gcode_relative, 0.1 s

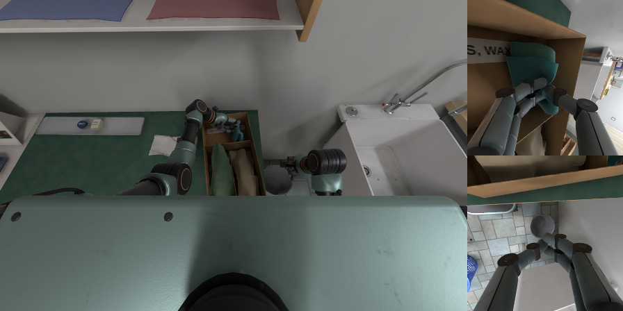R 325 -233 157, 25 5 -97, 97 0 25, 0, tips 0 -4 145, 12 5 146, -12 4 146. L 578 -5 83, 12 -68 -72, 12 -71 69, 0, tips 0 7 143, 12 -5 144, -12 -5 147. Base. Head 0 66. Camera 112 -1 770, 41 0 -91, 0 -100 0

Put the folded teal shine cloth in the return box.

T1 G91 G1 X0.0 Y0.0 Z0.0 A0.0 B0.0 C0.0 S0.5
T2 G91 G1 X-0.9 Y3.7 Z-3.3 A1.0 B0.1 C0.0 S0.0
